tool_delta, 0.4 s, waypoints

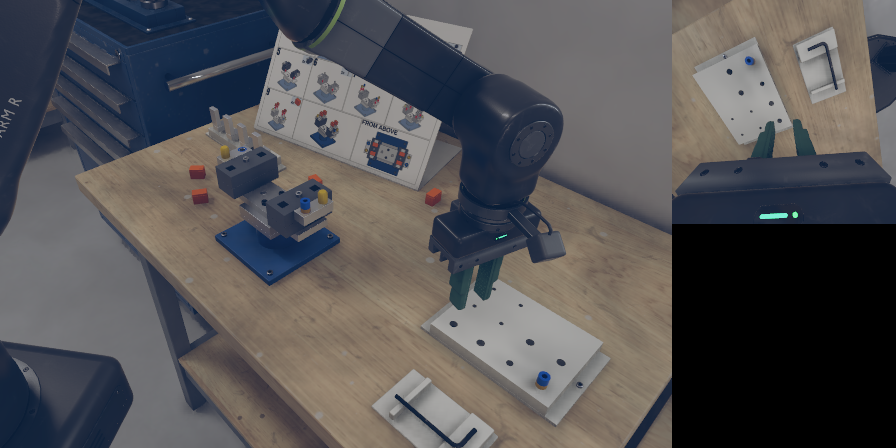R 159 466 446, -1 100 0, -90 0 -43, 26. Base. Camera 1386, 0 63 78, 100 1 0

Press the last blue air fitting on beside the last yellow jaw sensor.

R592451553500501467500
